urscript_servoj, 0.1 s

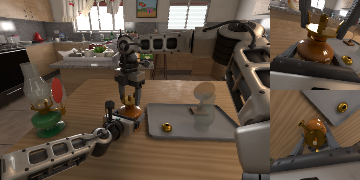R joints -49 131 51 88 -64 86 -76, 475 -314 926, 0 0 -100, -97 -26 0, 68. L joints 82 -14 -108 68 -19 -22 -67, 479 -321 855, 47 -87 -17, -88 -47 -1, 99. Torso joints 270. Base. Head -38 25. Camera 112 -57 1176, 71 -56 -42, -62 -79 0
servoj([-0.8635, 2.2844, 0.8942, 1.5332, -1.1250, 1.4983, -1.3252]) # right
rq_move(97) # right
servoj([1.4326, -0.2502, -1.8847, 1.1792, -0.3354, -0.3898, -1.1706]) # left
rq_move(26) # left
set_torso([0.270])
set_base([0.000, 0.000, 0.0000])
set_head([-0.6646, 0.4374])

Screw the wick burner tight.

servoj([-0.8485, 2.2916, 0.8658, 1.5355, -1.1102, 1.4815, -0.8860]) # right
rq_move(127) # right
servoj([1.4301, -0.2504, -1.8856, 1.1774, -0.3357, -0.3896, -1.1703]) # left
rq_move(46) # left
set_torso([0.271])
set_base([0.000, 0.000, 0.0003])
